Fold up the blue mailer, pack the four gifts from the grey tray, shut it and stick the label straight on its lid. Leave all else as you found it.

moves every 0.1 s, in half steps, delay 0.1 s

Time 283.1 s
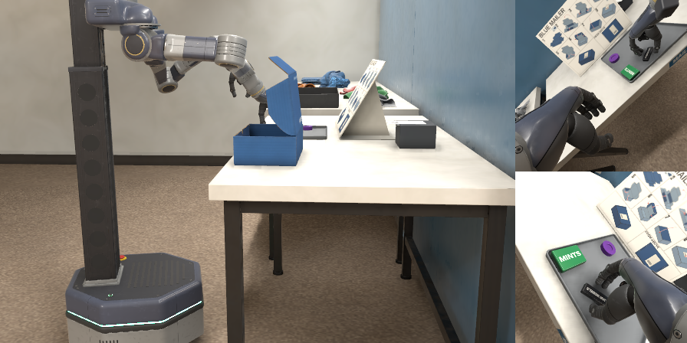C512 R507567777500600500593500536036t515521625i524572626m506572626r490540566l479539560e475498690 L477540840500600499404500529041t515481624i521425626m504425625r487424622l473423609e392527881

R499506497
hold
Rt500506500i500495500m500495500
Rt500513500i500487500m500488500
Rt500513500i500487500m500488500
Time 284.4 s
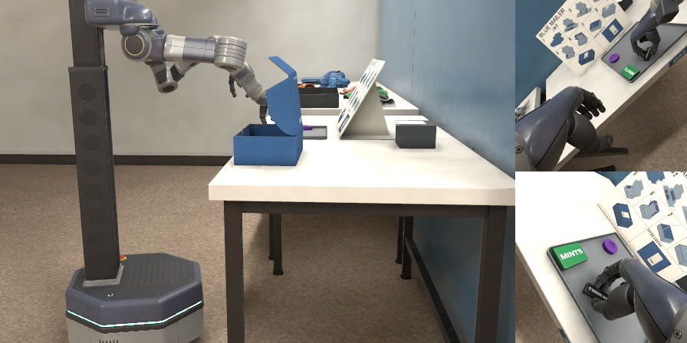C512 R507568777500600500593500536015t515532624i524562625m507562625r490540562l479540556e475498690 L477540840500600499404500529041t515481624i521425626m504425625r487424622l473423609e392527881

R498496499
R498476499r500500497l500500498
R498450499
R499420497r499501498l500501498e501454494
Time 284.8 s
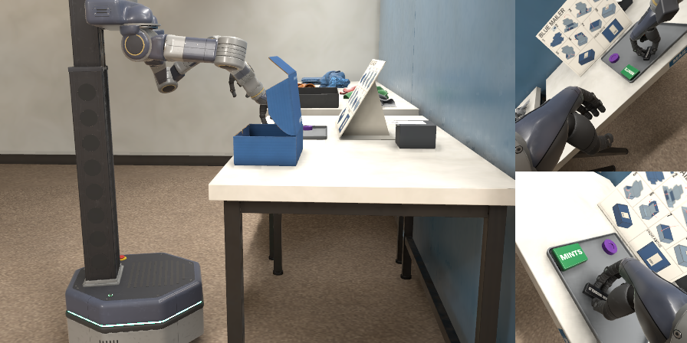C512 R507565777500600500593500536015t515532624i524561625m506562625r491540559l479540553e475496690 L477540840500600499404500529041t515481624i521425626m504425625r487424622l473423609e392527881

R497402492500502500500e497442489
R492408464500506500500e487446464
R485430434499510502500r500501499l500501499e476458442
R483462408499512502500e465474425
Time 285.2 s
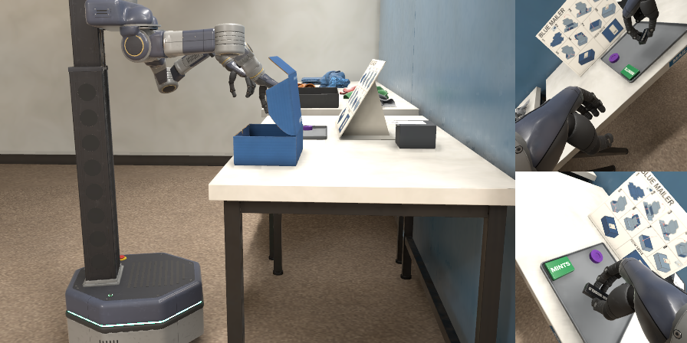C512 R506546772500600500594500533015t515532624i524561625m506562625r490541557l478541552e472484682 L477540841500600499404500529041t515481624i521425626m504425625r487424622l473423609e393527881

R479488394500514500500e453488412
R479498390500516500500r500502499e444492412
R477500389500518500500e436494415
R478500391500518500500e430500418
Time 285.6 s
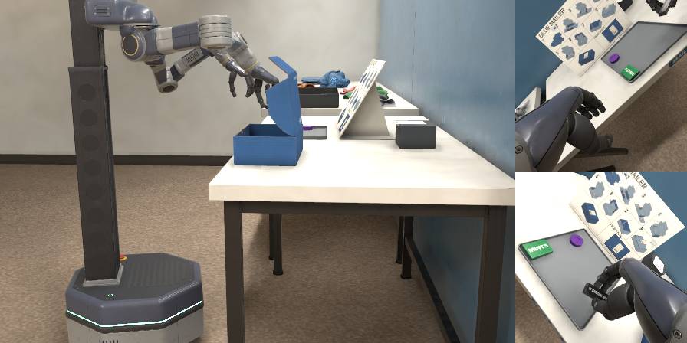C512 R502543750500600500597500522015t515532624i524561625m506562625r490542556l478542551e460482663 L477540840500600499404500529041t515481624i521425626m504425625r487424622l473423609e393527881

R478498391500516500500e422496425
R479500390499516502500e412494427
R479500390499516502500e406492438
R479500390500516500500e398496445
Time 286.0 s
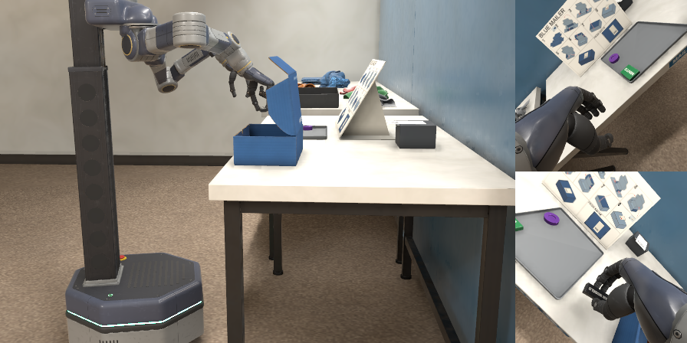C512 R498543726500600501600500510015t515532624i524561625m506562625r490543556l478542551e441481647 L477540840500600499404500529041t515481624i521425626m504425625r487424622l473423609e392527881

R479500390500518500500e394500452
R480500391499518502500e396498462
R487500392499516502500e403496474
R507504395498514499500e426498486
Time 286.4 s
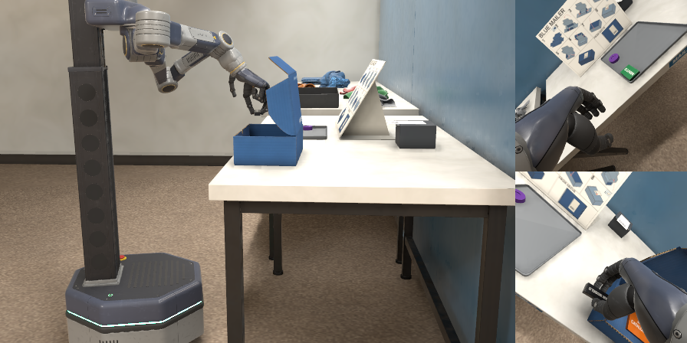C512 R494543702500600501600500497015t515532624i524561625m506562625r490543556l478542551e418481638 L477540840500600500404500529041t515481624i521425626m504425625r487424622l473423609e393527881

R529510400498514499500e458504494
R556516414499512502500
R572520431500510500500
R549514462
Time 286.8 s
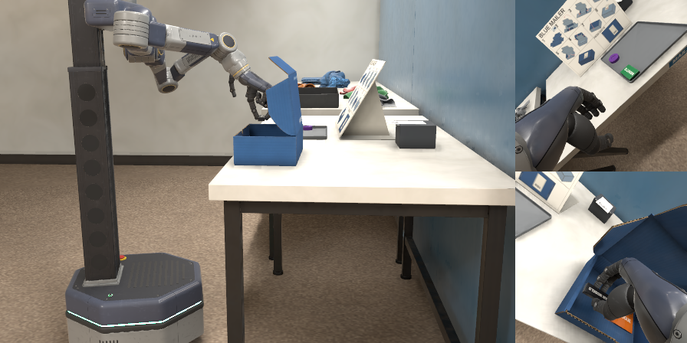C512 R503546682499600500599501487015t515532624i524561625m506562625r490543556l478542551e415484638 L477540840500600500404500529041t515481624i521425626m504425625r487424622l473423609e393527881

hold
R497496501
hold
R499504502m500491496
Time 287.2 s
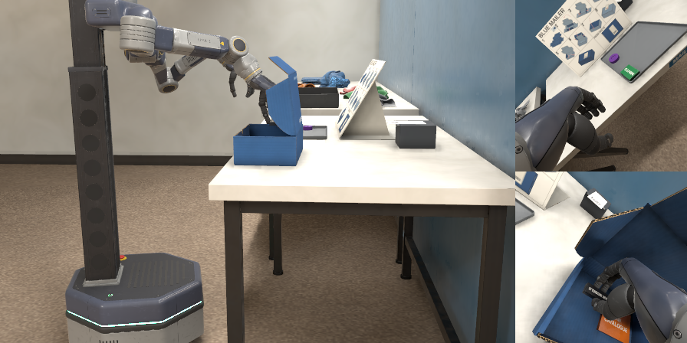C512 R507547678500600500599500486015t515532624i524561625m506562625r490543556l478542551e416484638 L477540840500600500404500529041t515481624i521425626m504425625r487424622l473423609e393527881

R498536504
R498570504e510538498
R496578503e511544501 Le499496497
R497570501498500499500e508544502
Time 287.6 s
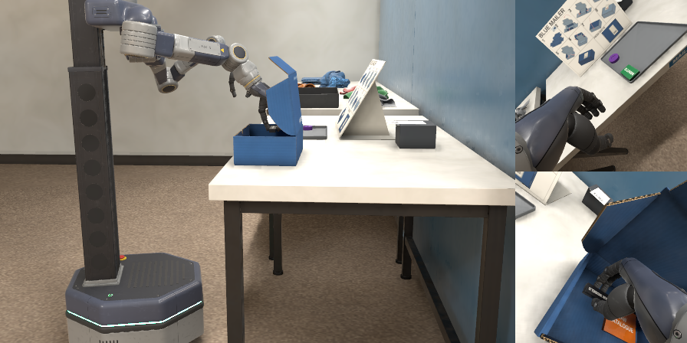C512 R507557679500600500599500486015t515532624i524561625m507562625r490543556l478542551e417491638 L477540840500600499404500529041t515481624i521425626m504425625r487424622l473423609e392526881

R497552501e505538503
R499534502e505526503
R497516501
R497504501t501512496i499495498m499493497
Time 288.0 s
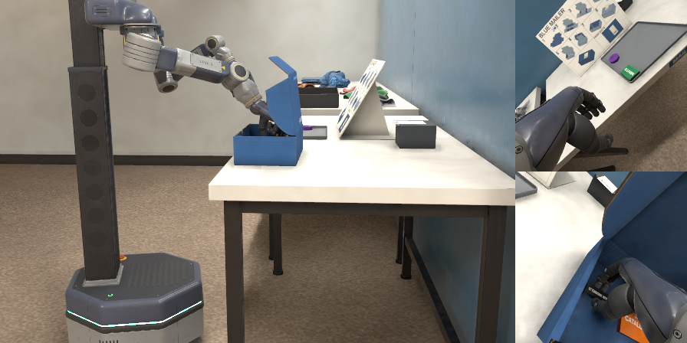C512 R507568679500600500599500486015t515532624i524561625m507562625r490543556l478542551e418497638 L477540840500600500404500529041t515481624i521425626m504425625r487424622l473423609e393527881

Rt500504499i500498500m500498499
Rt500499500i500501500m500501500
Rt500498500i500502500m500502500
Rt500497500i500503500m500503500
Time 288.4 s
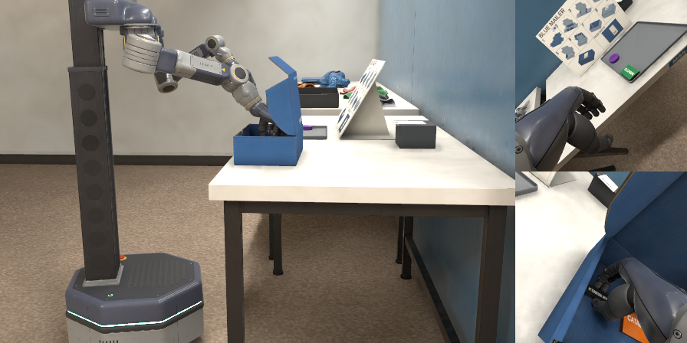C512 R507568679500600500599500486018t514530624i524562625m507563625r490543556l478542551e418497638 L477540840500600500404500529041t515481624i521425626m504425625r487424622l473423609e393527881

Rt500496500i500504500m500504500
Rt500494500i500506500m500506500r500498504l500500503
Rr500499504l500499503
Rr500498507l501498506
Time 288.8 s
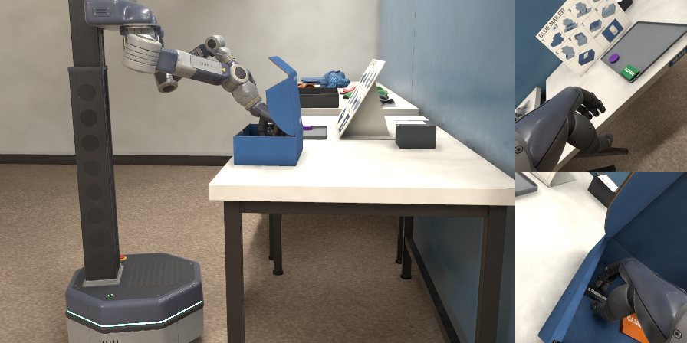C512 R507568679500600500599500486028t514525624i524568625m507568625r490542558l478541552e418497638 L477540840500600500404500529041t515481624i521425626m504425625r487424622l473423609e393527881

Ri500502500l500499503
Rt501500500r500500504l500500503
Rr500500502l500500502
Rr500500502
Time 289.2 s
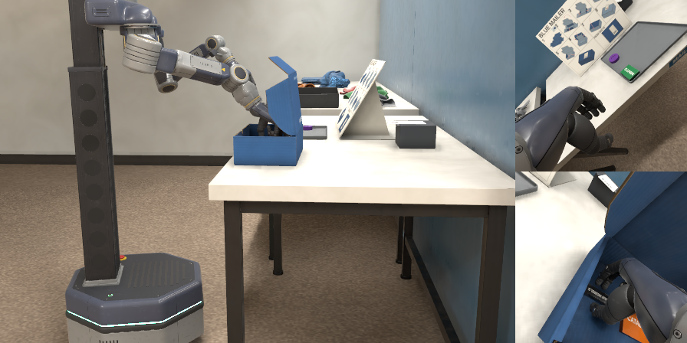C512 R507568679500600500599500486032t515523624i524570625m507570625r490541564l478540558e418497638 L477540840500600500404500529041t515481624i521425626m504425625r487424622l473423609e393527881

hold
Rr500500502l500500501
hold
hold
Rl501499501
R497498501
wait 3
R499452502
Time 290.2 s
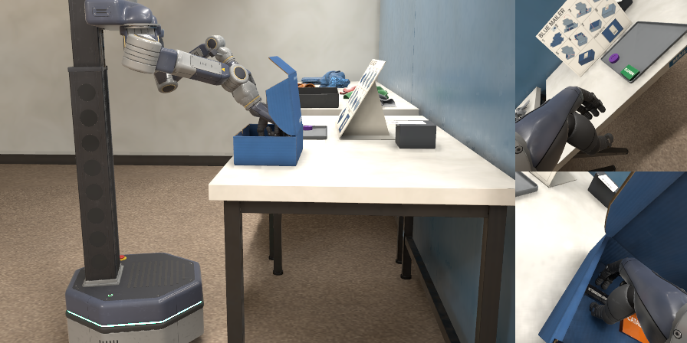C512 R507568679500600500599500486032t515523624i524570625m507570625r490541566l479539560e418497638 L477540840500600500404500529041t515481624i521425626m504425625r487424622l473423609e393527881

R497406501e495436497 Le502498501
R490394506500498500500e491424500
R477406518
R451436538502494501500
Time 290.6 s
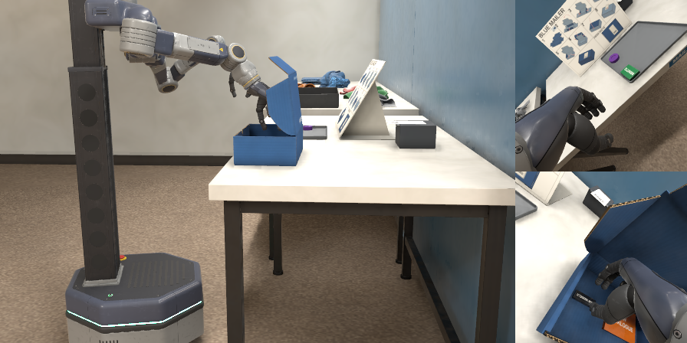C512 R505547681501600499599499487032t515523624i524570625m507570625r490541566l479539560e415483638 L477540840500600500404500529041t515481624i521425626m504425625r487424622l473423609e393527881

R433466560502490501500
R442486580500488500500e506486501
R468492596500486500500e548488507
R493498605500484500500e580496515
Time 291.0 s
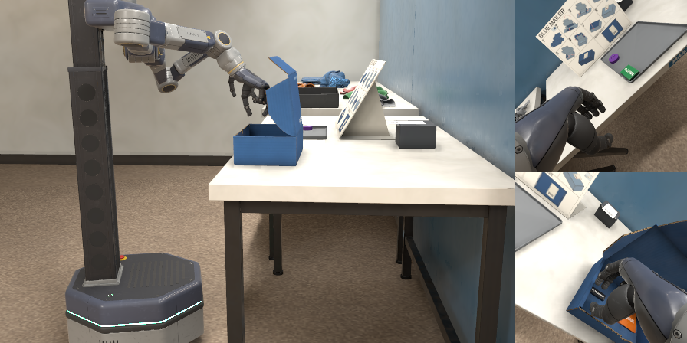C512 R494542697501600500600499496032t515523624i524570625m507570625r490541566l479539560e416480638 L477540840500600500404500529041t515481624i521425626m504425625r487424622l473423609e393526881

R512500608500482500500e602504529
R526502606499482502500e610508535
R535504602502482501500t500496500i500504500m499504500e607506547
R544506597502482501500
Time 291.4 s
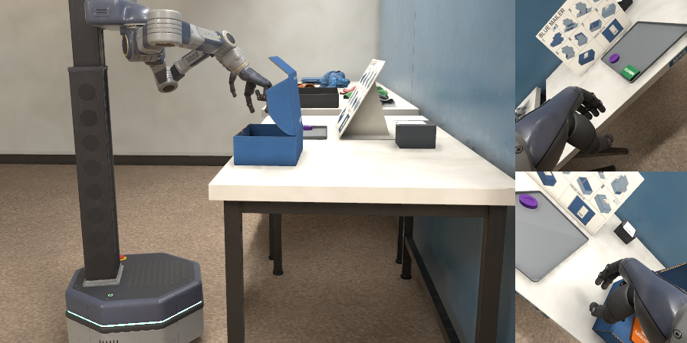C512 R499543720500600500600500509033t515523624i524571625m507571625r490541566l479539560e439481646 L477540840500600500404500529041t515481624i521425626m504425625r487424622l473423609e393527881

R550506594500482500500t500496500i500504500m500505500
R551508592501484498500t500496500i500503500m500503500
R551508592501484498500t500496500i500504500m500504500e578512572
R551508592501482498500t500496500e570508577
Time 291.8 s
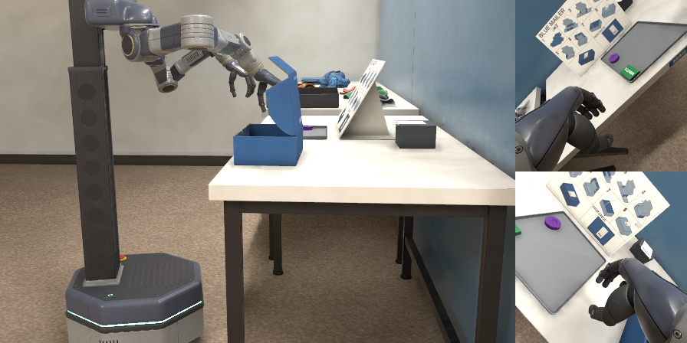C512 R510545741500600500598500522044t515518624i524576625m506576625r490541566l479539560e458484661 L477540840500600500404500529041t515481624i521425626m504425625r487424622l473423609e392527881

R553508593501482498500t500496500i500503500m500504500e560510574
R554508591501484498500t500496500i500503500m500503500
R554506591501484498500t500496500i500504500m500504500
R552506590501484498500t500496500i500504500m500504500
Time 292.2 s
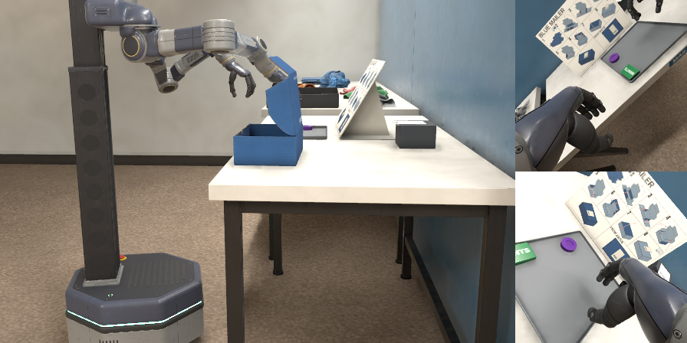C512 R522547761500600500594500534052t515513624i524580625m506580625r490541566l479539560e470487678 L477540840500600500404500529041t515481624i521425626m504425625r487424622l473423609e393527881

R552508590501484498500t500497500i500504500e535516584
R554506591501482498500t500496500i500504500m500504500e532516591
R554506591501482498500e525518594
R552508590501484498500t500496500i500504500m500504500e519520602
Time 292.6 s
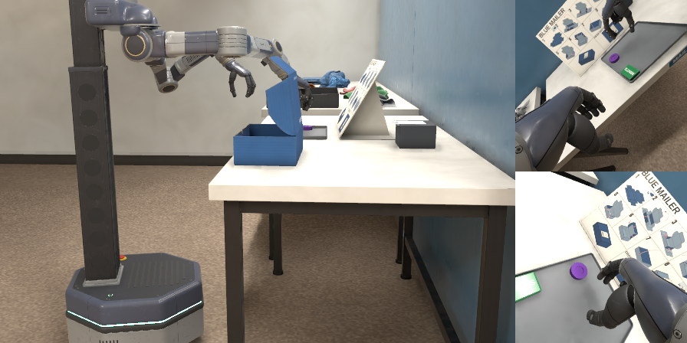C512 R534549782500600499589501546061t515509624i524585625m506585625r490541566l479539560e477490698 L477540840500600500404500529041t515481624i521425626m504425625r487424622l473423609e392526881

R549508584501486498500e508522597
R532502551501490498500
hold
R500498496
